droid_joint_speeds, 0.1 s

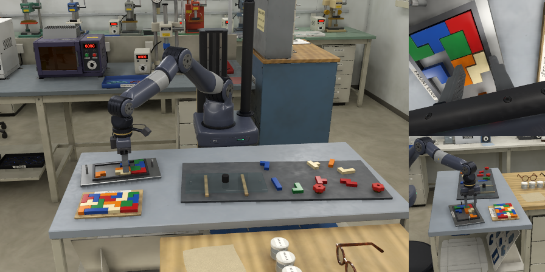R joints 39 63 39 0 78 -134, 552 -402 46, 0 0 -100, 100 8 0, 40. Torso joints 424. Base. Camera 1923 -259 716, -92 9 -38, 10 99 0

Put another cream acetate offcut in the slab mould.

[-0.31, -0.41, 0.65, 0.00, -0.23, 1.22, 0.61, -0.001, 0.000, 0.000, 0.00]
